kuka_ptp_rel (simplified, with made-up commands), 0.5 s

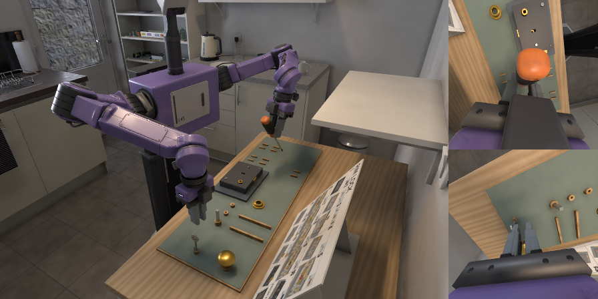R joints 139 51 31 99 -38 -85 51, 512 -335 116, 0 0 -100, -1 100 0, 13. L joints 117 44 76 106 -32 -97 -15, 459 106 189, -6 -21 -98, -97 23 1, 26. Torso joints 734. Base. Camera 984 -720 679, -59 63 -50, 74 67 -3

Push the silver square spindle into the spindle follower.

R: PTP_REL {A1 -0.13, A2 0.02, A3 0.01, A4 -0.11, A5 -0.03, A6 0.06, A7 -0.12}
L: PTP_REL {A1 3.87, A2 -16.61, A3 -14.66, A4 -7.06, A5 -1.49, A6 -12.60, A7 19.27}
L: GRIP(1.0)
